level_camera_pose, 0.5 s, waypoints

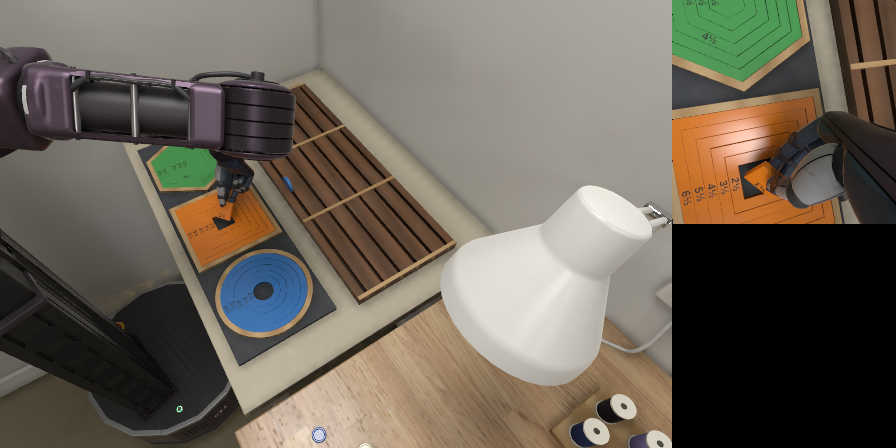R -237 651 524, -23 74 -63, 25 67 70, 2, tips 13 32 104, 20 47 105, 6 47 105, -9 35 47, -18 35 43. Base. Camera 1567, -1 82 58, 100 1 0
R441663381477574437525567570002t500500500i500500500m500500500r500500500l500500500 B500500500

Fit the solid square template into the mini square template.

R441665382478574437526567570000t501511496i499495498m499494497
